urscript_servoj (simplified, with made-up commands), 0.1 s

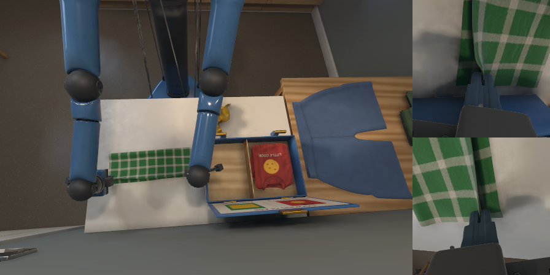R joints 6 51 23 -1 -89 -95, 619 -273 28, -26 0 -96, 96 0 -26, 2. L joints -12 45 35 3 -96 -78, 598 93 31, -27 0 -96, -96 0 27, 2. Torso joints 682. Base. Camera 751 64 947, -31 9 -95, 6 100 7
right: servoj([0.0964, 0.8889, 0.4063, -0.0243, -1.5606, -1.6664])
right: rq_move(250)
left: servoj([-0.2080, 0.7849, 0.6195, 0.0575, -1.6680, -1.3618])
left: rq_move(250)
set_torso([0.682])
set_base([0.000, 0.000, 0.0000])

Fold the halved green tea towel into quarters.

right: servoj([0.0959, 0.9484, 0.2801, -0.0268, -1.5064, -1.6640])
right: rq_move(253)
left: servoj([-0.2073, 0.8079, 0.5682, 0.0597, -1.6485, -1.3641])
left: rq_move(255)
set_base([0.000, 0.000, -0.0003])
